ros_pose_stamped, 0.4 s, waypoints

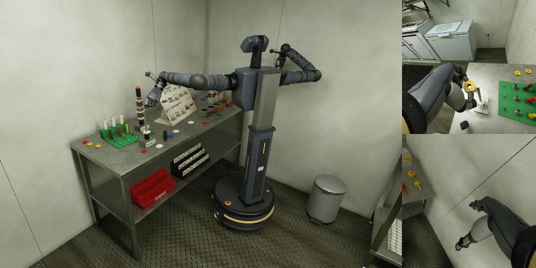R 329 -430 1184, 0 0 -100, 87 -50 0, 96, tips 15 -12 123, 21 106 124, 4 106 125, -13 107 122, -28 104 102. L 119 733 1074, 21 35 -91, 86 -50 0, 15, tips 17 -25 107, 17 -66 108, 6 -45 63, -10 -43 56, -22 -42 51. Base. Camera -1304 966 1613, 82 -35 -46, -38 -92 2
right_pose: {position: {x: 0.3291, y: -0.4303, z: 1.1839}, orientation: {x: -0.866, y: -0.500, z: 0.001, w: 0.000}}
right_gripper: {position: 0.0960}
right_thumb: {thumb_x: 0.0149, thumb_y: -0.0121, thumb_z: 0.1231}
right_index: {index_x: 0.0211, index_y: 0.1056, index_z: 0.1242}
right_middle: {middle_x: 0.0039, middle_y: 0.1063, middle_z: 0.1253}
right_ring: {ring_x: -0.0125, ring_y: 0.1067, ring_z: 0.1216}
right_little: {little_x: -0.0281, little_y: 0.1044, little_z: 0.1022}
left_pose: {position: {x: 0.1191, y: 0.7334, z: 1.0740}, orientation: {x: -0.847, y: -0.488, z: -0.183, w: 0.104}}
left_gripper: {position: 0.0152}
left_thumb: {thumb_x: 0.0172, thumb_y: -0.0255, thumb_z: 0.1070}
left_index: {index_x: 0.0172, index_y: -0.0665, index_z: 0.1080}
left_middle: {middle_x: 0.0062, middle_y: -0.0449, middle_z: 0.0627}
left_ring: {ring_x: -0.0103, ring_y: -0.0431, ring_z: 0.0561}
left_little: {little_x: -0.0220, little_y: -0.0416, little_z: 0.0508}
base: {forward: 0.0000, left: 0.0000, turn_left: 0.000}

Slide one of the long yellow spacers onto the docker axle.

right_pose: {position: {x: 0.3299, y: -0.4297, z: 1.1839}, orientation: {x: -0.866, y: -0.500, z: 0.001, w: 0.000}}
right_thumb: {thumb_x: 0.0149, thumb_y: -0.0120, thumb_z: 0.1231}
left_pose: {position: {x: 0.1305, y: 0.7495, z: 1.0594}, orientation: {x: -0.848, y: -0.488, z: -0.179, w: 0.107}}
left_gripper: {position: 0.0000}
left_thumb: {thumb_x: 0.0170, thumb_y: -0.0374, thumb_z: 0.1020}
left_index: {index_x: 0.0198, index_y: -0.0524, index_z: 0.1010}
left_middle: {middle_x: 0.0062, middle_y: -0.0447, middle_z: 0.0633}
left_ring: {ring_x: -0.0104, ring_y: -0.0434, ring_z: 0.0559}
left_little: {little_x: -0.0216, little_y: -0.0416, little_z: 0.0508}
